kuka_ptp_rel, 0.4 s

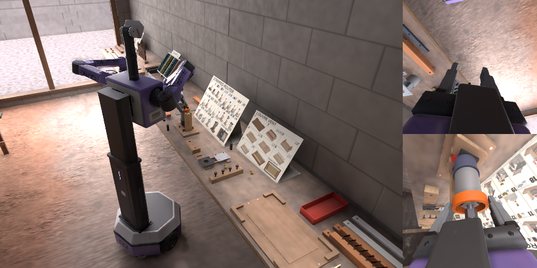R joints 114 -13 51 85 76 102 126, 450 -10 184, 16 -55 -82, 96 28 0, 79. L joints 59 114 116 121 -52 -97 -116, 330 501 252, 0 0 -100, -43 90 0, 52. Torso joints 814. Base. Camera -938 -1329 1131, 66 54 -52, 63 -77 -1

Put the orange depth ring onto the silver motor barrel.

R: PTP_REL {A1 -0.59, A2 0.47, A3 0.17, A4 -0.04, A5 -0.02, A6 -0.71, A7 0.15}
R: GRIP(68.7)
L: PTP_REL {A1 0.01, A2 0.00, A3 -0.06, A4 -0.08, A5 -0.01, A6 0.04, A7 -0.11}
